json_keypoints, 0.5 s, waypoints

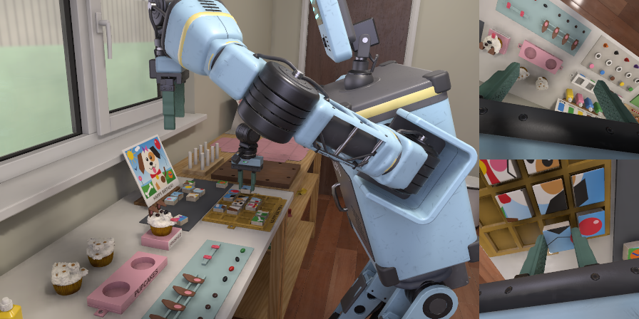R 346 -433 43, 0 0 -100, 96 -29 0, 36. L 504 203 437, 0 0 -100, 0 100 0, 110. Base. Camera 365 1017 605, 1 -95 -30, -100 -1 2
{"right": {"points": [346.3, -432.7, 163.2, 318.9, -424.9, 43.3, 372.7, -441.1, 43.1]}, "left": {"points": [503.4, 202.8, 556.9, 503.7, 267.7, 436.8, 503.8, 137.7, 437.0]}, "base": [0.0, 0.0, 0.000]}

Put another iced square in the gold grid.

{"right": {"points": [346.5, -430.4, 141.2, 311.8, -420.2, 21.4, 379.9, -441.2, 21.1]}, "left": {"points": [503.6, 202.7, 556.7, 503.9, 267.6, 436.7, 503.9, 137.6, 436.8]}}
